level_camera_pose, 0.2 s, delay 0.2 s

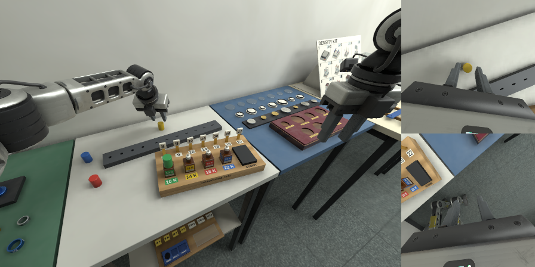R 308 239 287, 0 100 0, 100 0 4, 40. L -167 360 546, 3 91 40, 100 0 -8, 34. Base. Camera 1241, 0 63 78, 100 0 0
R577560322500600500600500504040 L458590386503591540600500492034 B500500500

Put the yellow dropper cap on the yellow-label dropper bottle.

L458592386503591540600500492034
